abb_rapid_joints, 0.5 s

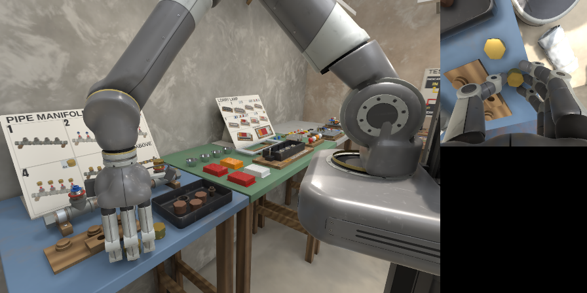R joints -1 35 34 116 -42 44 -98, 474 239 877, 0 0 -100, -78 62 0, 28, tips 0 -24 175, 30 18 176, 0 28 179, -30 18 176. Torso joints 758. Base. Camera 119 510 1199, 45 -85 -27, -88 -47 -1
MoveAbsJ [-1.4,34.7,33.9,116.2,-42.2,44.3,-97.6], vmax, fine, tool0;
g_MoveTo 28.5;
Set_thumb [0.0,-23.8,174.6];
Set_index [30.3,18.1,176.1];
Set_middle [0.0,28.0,178.6];
Set_ring [-30.3,17.8,176.5];
Set_torso [757.7];
Set_base [0.0,0.0,0.0];

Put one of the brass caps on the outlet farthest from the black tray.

MoveAbsJ [2.2,31.2,37.7,113.9,-40.8,51.0,-107.3], vmax, fine, tool0;
g_MoveTo 13.6;
Set_thumb [0.0,-15.5,172.1];
Set_index [30.3,17.1,176.2];
Set_middle [0.0,14.9,175.4];
Set_ring [-30.3,17.3,176.6];
Set_base [0.1,0.0,0.0];
